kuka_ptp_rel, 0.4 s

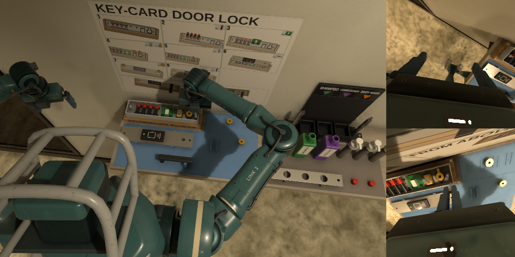R joints 98 38 -99 97 -88 84 -122, 496 -162 115, 8 -1 -100, 0 -100 1, 7. L joints 109 68 -101 112 -86 90 -122, 427 324 161, 9 2 -100, 25 -97 0, 110. Torso joints 368. Base. Camera -27 -214 1034, 44 5 -90, 12 -99 0

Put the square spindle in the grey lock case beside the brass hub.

R: PTP_REL {A1 -1.73, A2 -5.59, A3 0.01, A4 -6.36, A5 -0.56, A6 -0.90, A7 -0.64}
R: GRIP(0.0)
L: PTP_REL {A1 -0.03, A2 0.02, A3 -0.01, A4 -0.04, A5 -0.01, A6 -0.03, A7 -0.06}
